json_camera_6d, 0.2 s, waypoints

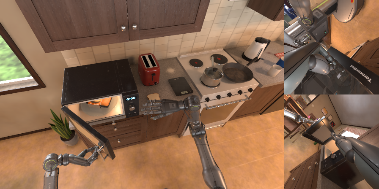R 97 129 1000, -55 36 76, -84 -15 -53, 33, tips 66 124 88, 32 171 115, 5 179 127, -21 173 115, -47 144 104. L -292 344 958, 60 -52 60, -71 -70 10, 0, tips 17 -52 147, 25 -61 150, 4 -58 148, -15 -61 145, -33 -64 130. Camera 1952, 0 -64 -77
{"right": {"position": [0.097, 0.129, 1.000], "rotation": [0.073, 0.921, -0.383, -0.835, -0.153, -0.529], "gripper": 0.033, "thumb": [0.066, 0.124, 0.088], "index": [0.032, 0.171, 0.115], "middle": [0.005, 0.179, 0.127], "ring": [-0.021, 0.173, 0.115], "little": [-0.047, 0.144, 0.104]}, "left": {"position": [-0.292, 0.344, 0.958], "rotation": [-0.367, 0.486, 0.793, -0.708, -0.699, 0.101], "gripper": 0.000, "thumb": [0.017, -0.052, 0.147], "index": [0.025, -0.061, 0.150], "middle": [0.004, -0.058, 0.148], "ring": [-0.015, -0.061, 0.145], "little": [-0.033, -0.064, 0.130]}}

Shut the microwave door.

{"right": {"position": [0.097, 0.129, 1.000], "rotation": [0.082, 0.919, -0.385, -0.833, -0.149, -0.532], "gripper": 0.033, "thumb": [0.067, 0.123, 0.089], "index": [0.032, 0.170, 0.116], "middle": [0.005, 0.182, 0.121], "ring": [-0.022, 0.173, 0.116], "little": [-0.048, 0.147, 0.101]}, "left": {"position": [-0.232, 0.282, 1.010], "rotation": [-0.217, 0.626, 0.749, -0.872, -0.469, 0.139], "gripper": 0.000, "thumb": [0.018, -0.056, 0.145], "index": [0.025, -0.057, 0.148], "middle": [0.004, -0.059, 0.148], "ring": [-0.015, -0.062, 0.145], "little": [-0.033, -0.064, 0.130]}}
